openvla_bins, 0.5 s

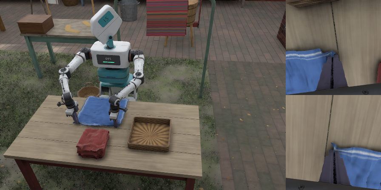R -522 213 1920, 10 77 63, 14 -63 76, 2. L -208 238 1873, -3 76 65, -15 64 -76, 2. Base. Camera 2106, -3 -80 -60

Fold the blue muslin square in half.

129 110 124 127 129 126 10 129 110 125 128 126 131 0 128 128 128
